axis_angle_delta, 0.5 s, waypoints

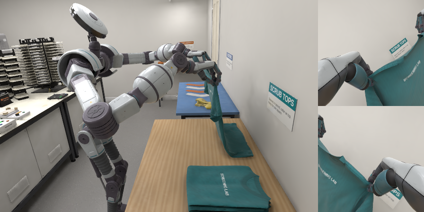R 760 -203 477, 50 21 -84, 78 31 54, 0, tips 21 49 154, 31 65 156, 4 59 153. L 756 202 481, 50 -21 -84, -78 32 -54, 0, tips 18 -49 153, 30 -62 155, 4 -61 154. Base. Camera 609 -1318 763, -13 93 -35, 99 11 -7

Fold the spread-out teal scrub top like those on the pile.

right position: -5.1 0.0 -4.7; rotation: -0.43 0.89 0.10 4.2; gripper: 0.1; thumb: 0.5 3.7 -1.8; index: -0.3 -2.8 -1.3; middle: 0.3 -0.9 -0.5
left position: -5.2 0.0 -4.8; rotation: 0.31 0.95 0.02 4.4; gripper: 0.1; thumb: 0.8 -3.7 -1.7; index: -0.2 2.5 -1.2; middle: 0.3 1.0 -0.6
base: 0.0 0.0 0.0
